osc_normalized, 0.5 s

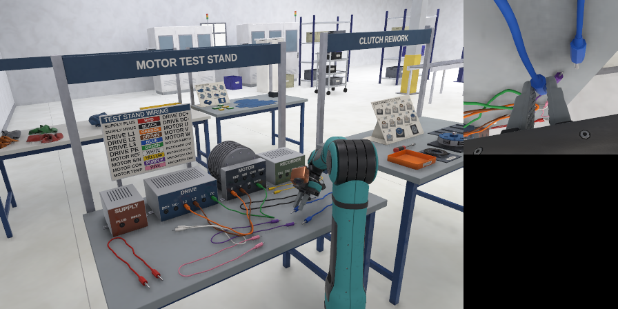R 483 -191 50, -13 63 -76, -98 -19 0, 15. Base. Camera -438 643 735, 82 -46 -33, -51 -86 -5

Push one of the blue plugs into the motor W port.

[0.316, 0.065, 0.229, 0.099, -0.011, -0.770, 0.99, 0.000, 0.000, 0.000]
